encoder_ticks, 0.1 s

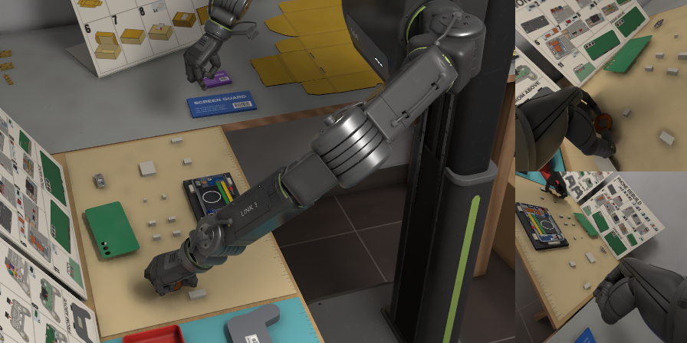R joints -6 80 -18 135 45 -49 36, 390 -268 127, 0 0 -100, 93 37 0, 0, tips 18 37 68, 15 40 104, 6 36 63, -9 34 55, -19 33 50. L joints 87 37 -137 79 56 -4 64, 580 200 9, -5 -19 -98, -94 35 -2, 18, tips 14 -17 91, 14 -58 91, 6 -37 60, -8 -34 53, -17 -33 48. Torso joints 818. Base. Camera 749 1248 1084, -24 -75 -61, -95 31 0
1983,2955,1849,3587,2562,1487,2455,0,18,37,68,15,40,104,6,36,63,-9,34,55,-19,33,50,3042,2470,490,2943,2684,2007,2776,18,14,-17,91,14,-58,91,6,-37,60,-8,-34,53,-17,-33,48,818,0,0,2048

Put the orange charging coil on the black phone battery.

1983,2955,1849,3587,2562,1487,2455,0,18,37,68,15,40,105,6,36,63,-9,34,55,-19,33,50,3054,2473,485,2954,2687,2004,2777,17,14,-17,90,14,-56,92,6,-37,59,-8,-34,53,-17,-33,48,818,0,0,2048
